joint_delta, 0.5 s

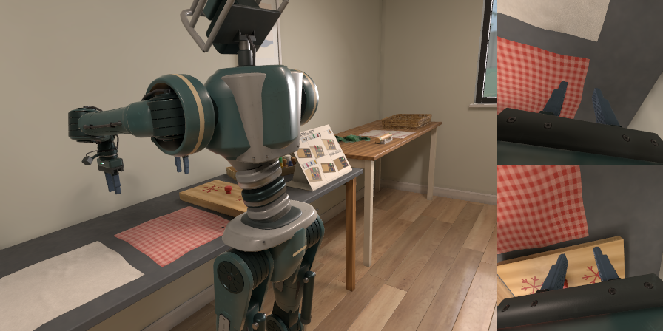R joints 79 18 -84 52 -100 85 -56, 606 -155 985, 1 0 -100, 100 1 1, 45. L joints 87 17 -103 51 -83 78 -56, 607 156 987, 0 0 -100, 100 0 0, 44. Torso joints 502. Base. Camera -569 630 1336, 68 -69 -25, -73 -68 -8

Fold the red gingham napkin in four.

R500500494498504495500501 L500498491498506494498500 T461 B500500500
